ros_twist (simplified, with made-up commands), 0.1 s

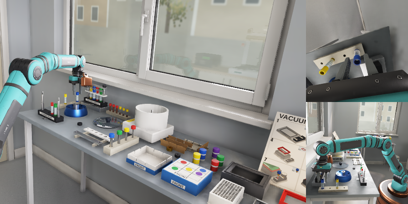R 975 251 81, 0 0 -100, 96 -29 0, 38. Camera -383 -913 533, 89 38 -26, 41 -90 10

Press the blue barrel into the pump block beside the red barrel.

twist: {linear: {x: 0.000, y: 0.000, z: 0.000}, angular: {x: 0.00, y: 0.00, z: 0.00}}
gripper: {position: 0.038}
